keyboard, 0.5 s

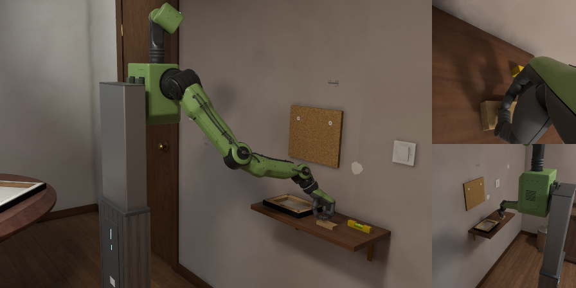R 456 617 1586, 1 98 -21, 100 0 4, 0, tips 17 37 106, 19 53 108, 7 44 68, -10 41 61. Base. Camera 1517, 0 19 98, 100 -2 0

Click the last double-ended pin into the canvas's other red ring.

> a1 r29 w1 e3
